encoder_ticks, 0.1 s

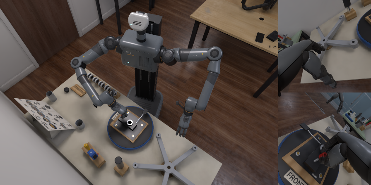R joints 49 55 -64 102 -88 49 141, 449 -17 188, 0 0 -100, 12 99 0, 12, tips 17 32 124, 25 59 125, 6 62 125, -13 54 121. L joints 62 118 -100 115 -92 14 -166, 420 427 201, -1 0 -100, -100 0 1, 96, tips 17 13 122, 29 -106 123, 6 -107 125, -18 -107 121. Torso joints 612. Base. Camera 1021 329 1516, -50 -18 -84, -33 94 -1
2611,2677,1320,3205,1042,2604,3657,12,17,32,124,25,59,125,6,62,125,-13,54,121,2756,3395,906,3358,997,2209,161,96,17,13,122,29,-106,123,6,-107,125,-18,-107,121,612,0,0,2048

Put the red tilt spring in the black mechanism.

2611,2678,1319,3204,1042,2605,3657,0,19,46,119,24,52,122,6,55,122,-13,54,121,2756,3395,906,3359,996,2210,162,96,17,13,122,29,-106,123,6,-107,125,-18,-107,121,612,0,0,2048
